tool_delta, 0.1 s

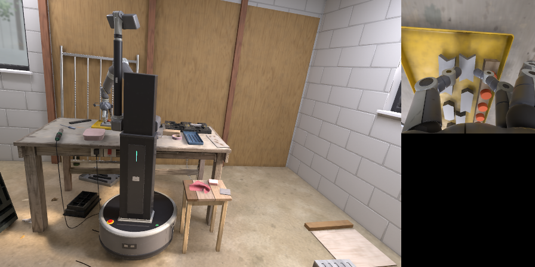R -827 555 2027, 0 100 0, -19 0 98, 26, tips 0 -27 175, 30 120 161, 0 22 177, -30 123 158. Base. Camera 600, 3 28 96, 99 -11 0

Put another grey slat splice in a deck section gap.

R499496503500500500504t500499501i500505496m500504502r500502499 B500500500
